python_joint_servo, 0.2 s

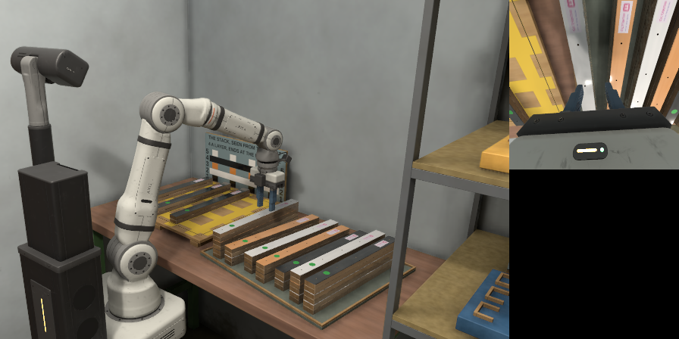R joints 20 10 104 0 67 -12, 489 -157 133, 0 1 -100, -15 -99 -1, 41. Torso joints 313. Base. Camera -692 -918 694, 79 54 -30, 57 -82 2
arm.servo_j([0.353, 0.168, 1.817, 0.005, 1.162, -0.208])
arm.gripper.move(0.041)
torso.move(0.313)
base.move(0.000, 0.000, 0.000)

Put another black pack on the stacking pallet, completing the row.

arm.servo_j([0.473, 0.191, 1.779, -0.003, 1.174, -0.317])
